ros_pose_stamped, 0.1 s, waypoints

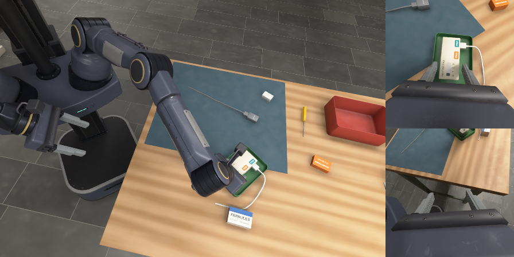R 405 54 150, 24 64 -73, 93 -37 -2, 80. L 660 427 44, -12 61 -79, 98 19 0, 62. Camera 800 150 708, -43 30 -85, 48 87 6
right_pose: {position: {x: 0.4046, y: 0.0542, z: 0.1495}, orientation: {x: -0.772, y: -0.521, z: -0.296, w: 0.213}}
right_gripper: {position: 0.0796}
left_pose: {position: {x: 0.6596, y: 0.4274, z: 0.0436}, orientation: {x: -0.600, y: -0.730, z: -0.207, w: 0.253}}
left_gripper: {position: 0.0615}

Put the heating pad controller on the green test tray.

right_pose: {position: {x: 0.4046, y: 0.0540, z: 0.1494}, orientation: {x: -0.772, y: -0.520, z: -0.298, w: 0.213}}
left_pose: {position: {x: 0.6543, y: 0.4198, z: 0.0618}, orientation: {x: -0.602, y: -0.728, z: -0.209, w: 0.253}}
left_gripper: {position: 0.0795}
